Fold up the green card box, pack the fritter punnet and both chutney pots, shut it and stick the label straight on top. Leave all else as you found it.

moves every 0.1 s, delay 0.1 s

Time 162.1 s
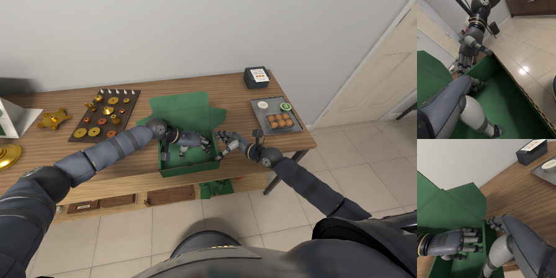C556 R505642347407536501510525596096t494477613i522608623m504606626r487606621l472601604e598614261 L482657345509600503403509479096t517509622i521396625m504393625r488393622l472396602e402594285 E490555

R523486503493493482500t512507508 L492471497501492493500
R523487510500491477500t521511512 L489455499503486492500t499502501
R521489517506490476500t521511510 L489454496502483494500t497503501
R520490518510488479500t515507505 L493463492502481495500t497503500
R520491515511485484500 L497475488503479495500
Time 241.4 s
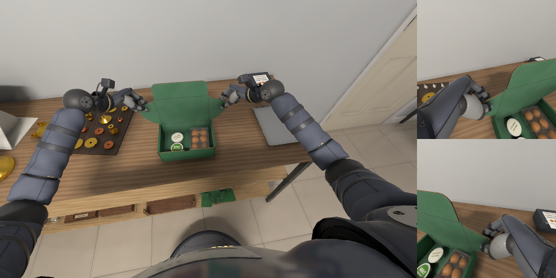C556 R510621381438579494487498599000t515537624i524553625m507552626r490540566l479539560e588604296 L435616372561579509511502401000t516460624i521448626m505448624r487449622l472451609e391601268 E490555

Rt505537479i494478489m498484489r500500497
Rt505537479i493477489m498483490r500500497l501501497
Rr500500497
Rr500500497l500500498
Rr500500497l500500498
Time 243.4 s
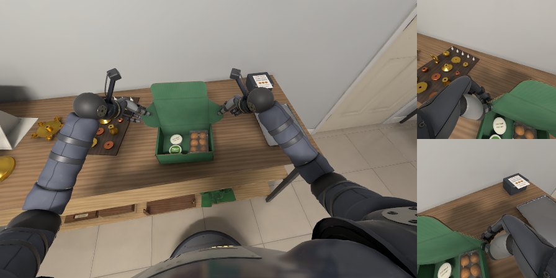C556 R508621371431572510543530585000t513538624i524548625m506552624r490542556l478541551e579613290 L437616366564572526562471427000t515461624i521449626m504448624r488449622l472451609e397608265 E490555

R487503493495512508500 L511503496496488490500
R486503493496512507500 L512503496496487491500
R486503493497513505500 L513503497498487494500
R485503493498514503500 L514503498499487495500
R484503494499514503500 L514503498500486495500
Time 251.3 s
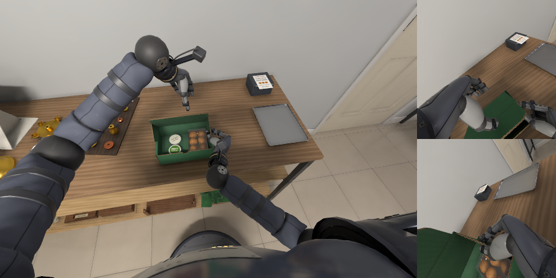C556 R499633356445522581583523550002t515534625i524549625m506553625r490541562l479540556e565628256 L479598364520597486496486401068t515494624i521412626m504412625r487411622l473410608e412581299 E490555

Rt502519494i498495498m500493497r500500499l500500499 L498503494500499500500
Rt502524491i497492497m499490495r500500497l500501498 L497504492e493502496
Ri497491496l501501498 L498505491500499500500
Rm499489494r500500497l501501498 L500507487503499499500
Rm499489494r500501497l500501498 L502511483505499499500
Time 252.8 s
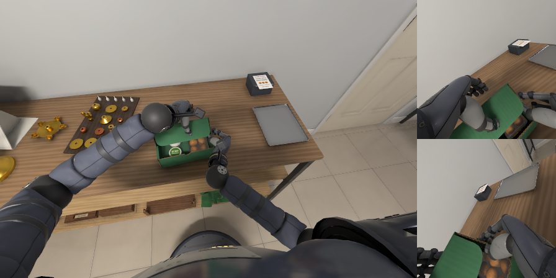C556 R499634356446522581584523550000t514537624i524549625m506553625r490543556l478541551e565628256 L479618355522596515497516401070t516497624i521412626m504412625r487411622l473410608e402598282 E490555

hold
L499503501501499501500t497498500
hold
Lt497497500
Rt505520492
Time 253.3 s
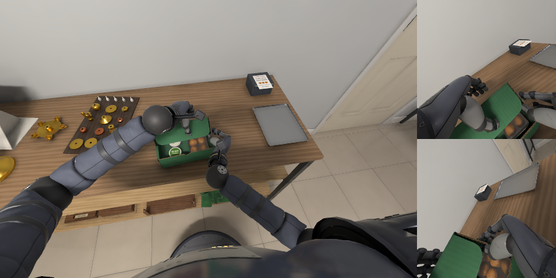C556 R499634356446522581584523550000t514537624i524549625m506553625r490543556l478541551e565628256 L479619355521596516498517402070t515497624i521412626m504412625r487411622l473410608e402598281 E490555

Rt503510497i499496499m500495498 Lt497497500
R501500500t500499500i500501500m500501500e499501495
R502500500t500498500i500502500m500502500e498501494 Lt498497500
Rt500498500i501505501m500503500 Lt498497500
Rt500498500i501506501m500504500 Lt498497500
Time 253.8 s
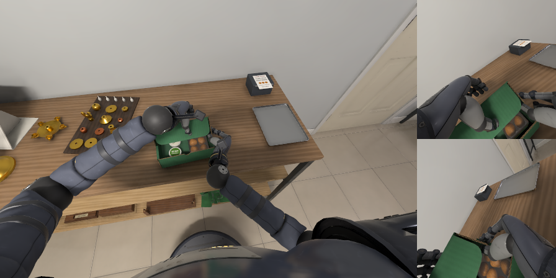C556 R499633356445522581583523550003t514534625i524549625m506554625r490543556l478541551e565628255 L479619356521596516498517402069t515495624i521412626m504412625r487411622l473410608e402598281 E490555

Rt501493500i501515500m500509500r500499502l500499502 L499502501
Rt501491499i501517499m500508500r500499504l500499503
Rt501495499i499509498m500506500r501497505l501498506
R500500500t501501500i499505500r500499506l501500504
Rl501500502
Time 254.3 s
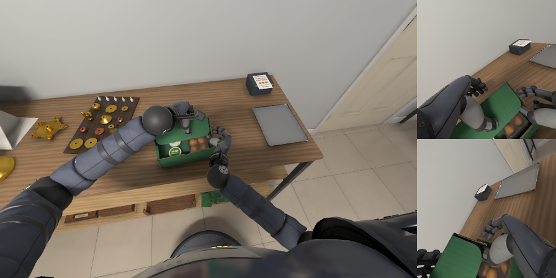C556 R499633356445522581583523550022t514526624i524563625m506564625r490541560l478540555e565628255 L479619355521596516498517402068t515495624i521412626m504412625r487411622l473410608e402599281 E490555

Rt500501500i500503500m500502500r500500504l500500502
R503500493t500491500i500510500m500510500r500500502
R509499480t500482500i500518500m500518500r500500502e504501475
R516497474t500476500i500524500m500524500r500500502l501500502e509499465 Le498498501
R523496476t500473500i500526500m500527500
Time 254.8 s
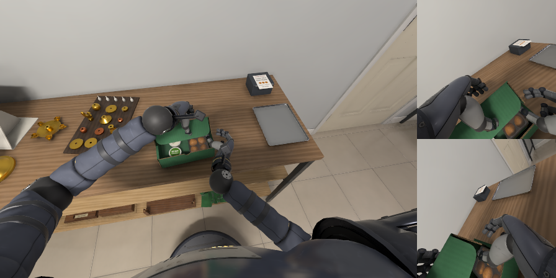C556 R502633350445522580583524550045t515517624i524577626m507577625r490540565l478540558e566628250 L479619355521596516498517402068t515495624i521412626m504412625r487411622l473410608e402598281 E490555

R530497488498495493500t501477500i500521500m500525500
R535498502495488483500t500483498e553483511 Lt498498501
R533495513493483477500i500508498e559477530
R526490518492482475500e553474541
R516486520492482474500i500503499e541473547 Lt499498500
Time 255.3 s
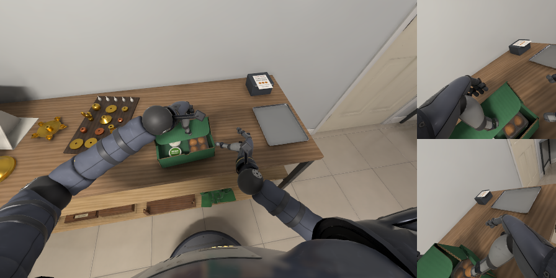C556 R518631349440543567576507564096t515489623i524603625m507606625r490540566l479540559e587621249 L479619355521596517498517402068t514494625i521412626m504412625r487411622l473410608e401598281 E490555

R506482521492482474500e528472552
R501481523492482475500
R500480523492481475500 Lt499499500
R501480523491481475500
R500481523491482474500
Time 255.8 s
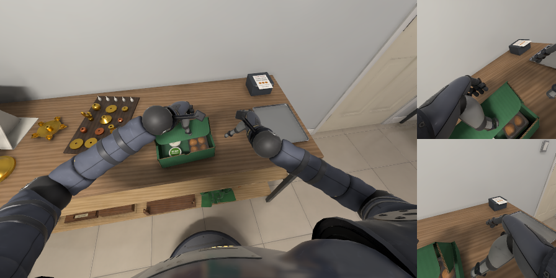C556 R521623359450578539549488587096t515488623i524606624m507606625r490540566l479540559e601607276 L479619355521596517498517402068t515494625i521412626m504412625r487411622l473410608e402598281 E490555

R499482523492482475500
R498483522493480476500
R494491520497477481500 Lt499499499
R489502519501472488500
R488510518503469493500
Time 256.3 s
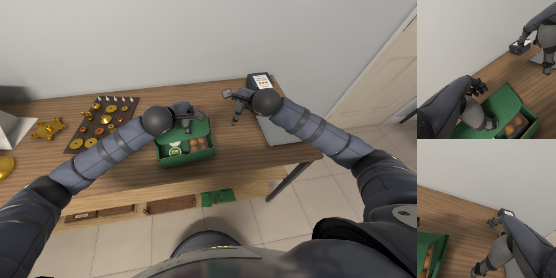C556 R521616370477596516506485599096t515488623i524606624m507606625r490540566l479540559e599593297 L479619355521596517498517402068t515495624i521412626m504412625r487411622l473410608e402598281 E490555

R487511518503469494500
R486512517503469494500e499486513
R485512518503468495500
R486512518504468495500
R486511518504469495500 Lt498498501
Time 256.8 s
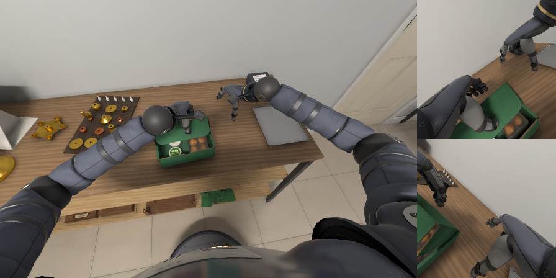C556 R514622379481598508448483584096t515488623i524606624m507606625r490540566l479540559e599586304 L479619355521596517498517402069t515495624i521412626m504412625r487411622l473410608e402598281 E490555

R486512518503469495500
R485511518503469494500
R480516512503471496500
R473525504503474498500
R467533497502477499500
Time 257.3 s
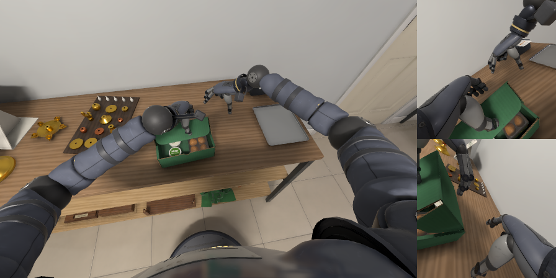C556 R505630387486599505411486543096t515488623i524606624m507606625r490540566l479540559e585583314 L479619355521596516498517402068t515495625i521412626m504412625r487411622l473410608e402598281 E490555

R464536494501479499500
R464538488500483499500 Lt499498500
R467538483500488500500
R478529485501494500500
R491513493501498500500
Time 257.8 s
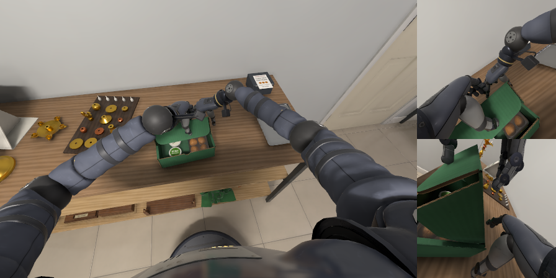C556 R487649381486599501402486513096t515488623i524606624m507606625r490540566l479540559e564590318 L479619355521596516498517402068t515495625i521412626m504412625r487411622l473410608e402598281 E490555

Lt498498500
hold
hold
hold
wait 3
R502500494 L500503500501494500500t499499500i500501500m500502500r500501500l500501501
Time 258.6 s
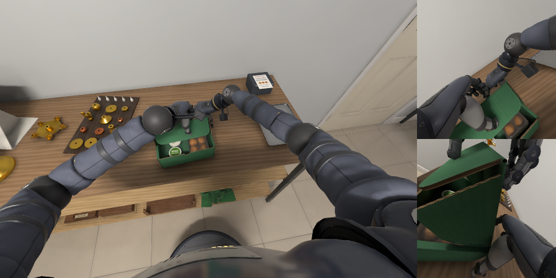C556 R486650380486599502402486512096t515488623i524606624m507606625r490540566l479540559e562592317 L479619355521596516498517402068t515495624i521412626m504412625r487411622l473410608e402598282 E490555

R504500489 L501504498502489500500t499500500i500509500m500510500r500510500l500508501
R504500491 L502505497502492500500t500495500i500502500m500501500r500506500l500505501
L502504496502497500500t501492500i500501500m500499500
L501505496502500501500t501489500i500501500m500499500r500501500l500501499
L500505496503500501500r500502500l500503500
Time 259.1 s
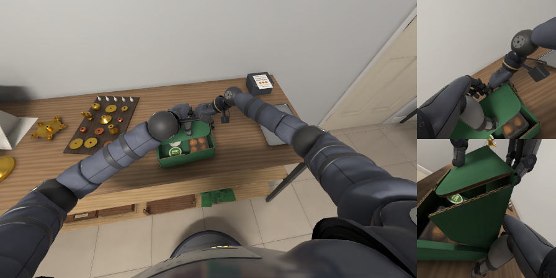C556 R487650377486599502402486513096t515488623i523607624m507606625r490540566l479540559e566593315 L479620354520596521508520402063t514493624i521416626m504415626r487418622l472415610e404601280 E490555

Ri502499500 L500505496t501493500i500504500m500503500r500503500l500503500
L501506496502500500500t500494500i500504500m500504500r500504500l500504500
L502510494504500500500t500494500i500504500m500504500r500504500l500504500
L502514492505500501500i500505499m500504499r500504500l500504500
L501517492505500501500t501494499m500504499r500501500l500503500
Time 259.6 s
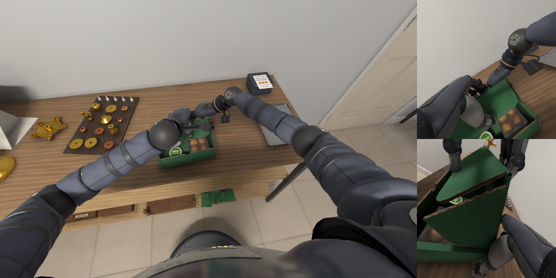C556 R487650377486599502402486513096t515488623i523604625m507606625r490540566l479540559e566593315 L480622351519595526508525403051t515484624i521419626m504419626r487422622l473421609e404603277 E490555

Ri502503499 L501518493504500501500r500501500
L501519493504499501500i500503500m500502500e498507488
Ri502503499 L501520494504499500500t500494499r500501500
Ri502503499 L501521495504500500500
L500520496503500501500
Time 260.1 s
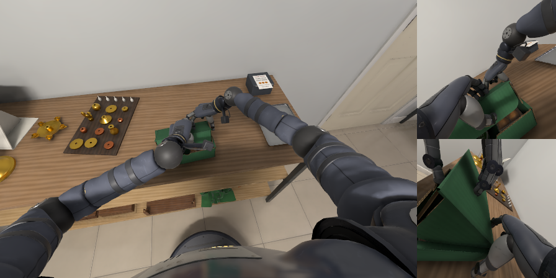C556 R487651377486599502402486513096t515488623i523605624m507606625r490540566l479540559e566593316 L481630348518592535508534406048t516484624i521422625m504421625r487423622l473423609e403608270 E490555

L500514498502500501500r500501500
Li500499500
Ri502500500 Li500501500
hold
Ri502499500
hold
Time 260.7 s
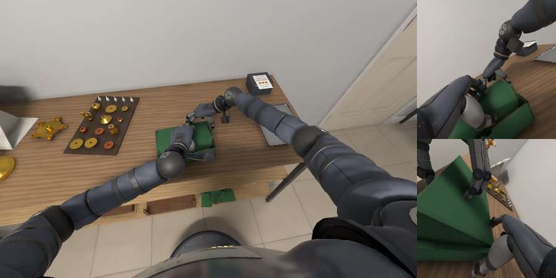C556 R487651377486599502402486513096t515488623i524607624m507606625r490540566l479540559e566593316 L481634346518590539507539408048t516485624i521423625m504420625r487423622l473423609e403610267 E490555

Ri502500500
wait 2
L499504502498500500500
L499503502495500499500t499496500i500499500m500500501r500499500l500498500
Ri501499500 L500503501492501499500t499504501i500493501m500495501r500493500l500494500
L501503500492501500500t499511501i500486501m500489501r500487500l500487500
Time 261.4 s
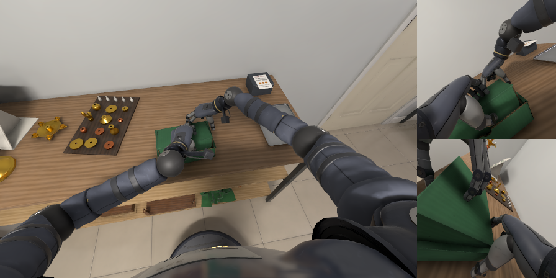C556 R487650377486599502402486513096t515488623i524607624m507606625r490540566l479540559e566593316 L482634346518591536507535407050t516486624i521423625m504420625r487422622l473422609e403610268 E490555

L500503499494500500500t499512500i500486500m500489500r500486500l500487499
Ri501500500 L500501498496500500500m500491500
L500499497497500500500m500495499l500495498
L500499497497500499500m500498500r500499500
L500500497496500499500m500501500
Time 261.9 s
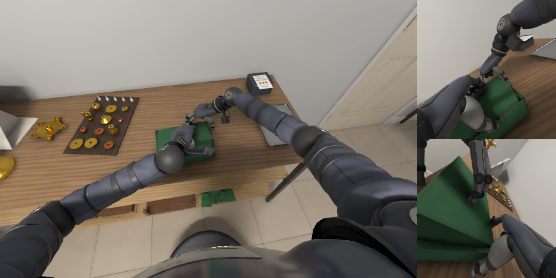C556 R487651377486599501402486513096t515488623i525605624m507606625r490540566l479540559e566593315 L482635344519594528507527404077t515498625i521408625m504406625r487407622l472408608e403609269 E490555

Ri499500500 L500502497492500500500
L501504497487500499500
Ri500499500 L501508497484500499500m500504500e503493513
Ri500498501 L501510497483500499500
Ri500497501 L501512498483500499500m500506500
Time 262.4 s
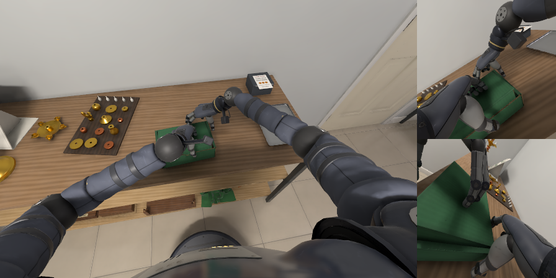C556 R487651377486599502402486513096t515488623i524605624m507606625r490540566l479540559e566593315 L482636343520597510507508401078t515499624i521407625m504404625r487407622l473408608e404607273 E490555

Ri500496501 L500511499484500499500m500507500
Ri500495501 L500507499490500499500m499506501
Lr500502500
Ri500497501 L500505499498500500500
Ri500496501 Lm499502501
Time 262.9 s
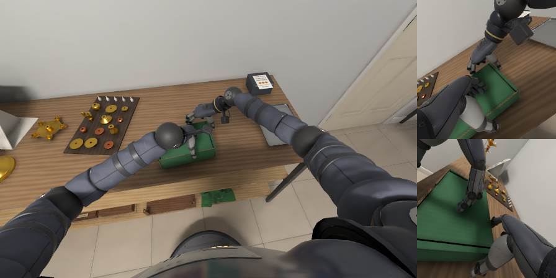C556 R487651377486599502402486513096t515488623i523600625m507606625r490540566l479540559e566593316 L482639342521597493507492401076t515499624i521407625m504409625r488405621l473408608e406605277 E490555

Ri500496501 Lm499501501r500503501
L500505498
Ri500497501 Lm500500501
Lm500499501
hold
Ri501499500 Lr500503500
Lm500498501
Ri501500500
Ri501499500 Lr499500500
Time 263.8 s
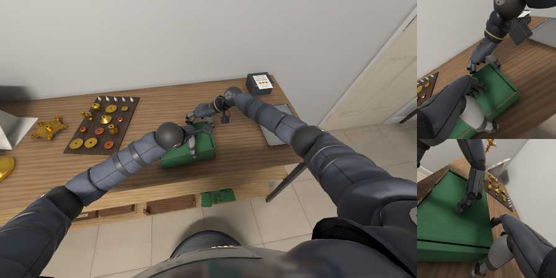C556 R487650377486599502402486513096t515488623i523597626m507606625r490540566l479540559e566593316 L482638342521598493507492401076t515499624i521407625m504409625r488408622l473408608e407605277 E490555

Lm499498501r500498500
hold
Ri500498501 Lm499497501
hold
Lr500499500
Ri501499500
Ri501500500 Lm500497501
Ri501501499 Lr500499500
hold
Ri501501500
hold
Ri501500500 Lm500496501
hold
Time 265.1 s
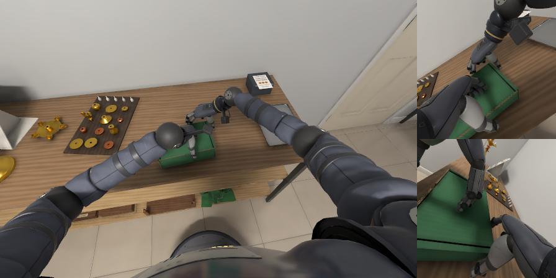C556 R487650377486599502402486513096t515488623i523598626m507606625r490540566l479540559e566593316 L482638342521597493507491401076t515499624i521407625m504408625r488407622l472407608e406605277 E490555

hold
Ri501498501
Ri501497501
Ri501498501
Ri501499500
Ri501500500 Lr499499500
Ri501500500
Ri501501500 Lm500496501
hold
Lm500495501
hold
Ri501500500
hold
hold
Ri502500500
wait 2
Ri501500500
hold
Lm500495501r500500499
Lr500501500
hold
Ri500506498 Lr500500501
Rr500500501
Ri499505499m499501500r500498512l501498506 Lm500494501
